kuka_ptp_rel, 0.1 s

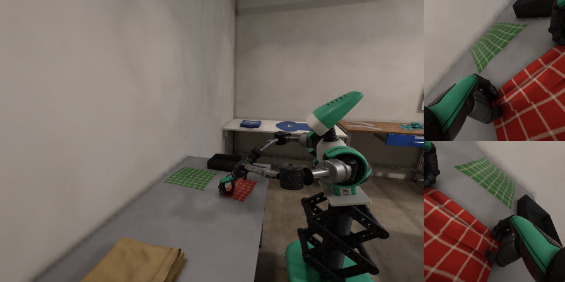R joints 95 41 -91 107 46 -79 83, 575 -108 17, -1 1 -100, 98 -20 -1, 35, tips 15 21 124, 21 72 126, 4 72 125, -12 72 122, -28 75 109. L joints 107 39 -106 93 64 -49 49, 631 99 17, 1 1 -100, -95 30 0, 27, tips 15 -26 125, 21 -68 125, 4 -68 125, -13 -69 122, -28 -71 109. Torso joints 166. Base. Camera 447 1224 681, 23 -93 -29, -97 -24 -1

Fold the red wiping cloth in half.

R: PTP_REL {A1 -0.10, A2 0.07, A3 -0.05, A4 0.05, A5 -0.10, A6 0.07, A7 0.05}
R: GRIP(34.6)
L: PTP_REL {A1 -0.14, A2 -0.06, A3 -0.02, A4 -0.12, A5 -0.09, A6 0.10, A7 0.02}
L: GRIP(27.2)
